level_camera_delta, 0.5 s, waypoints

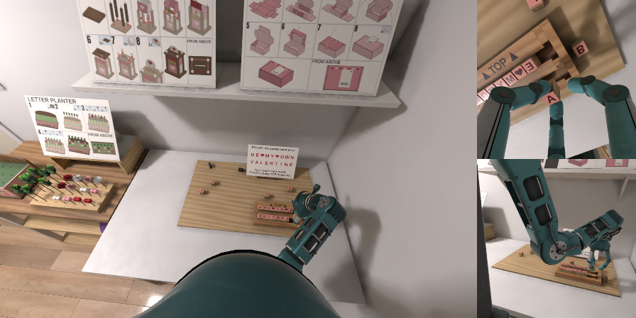R 261 748 314, 2 100 5, 37 4 -93, 25, tips 0 -18 153, 22 13 152, -17 10 153. Base. Camera 845, 0 76 65, 100 0 0

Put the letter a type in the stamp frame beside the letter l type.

R494524500499497502485t500505498i500500500m507496497 B500500500
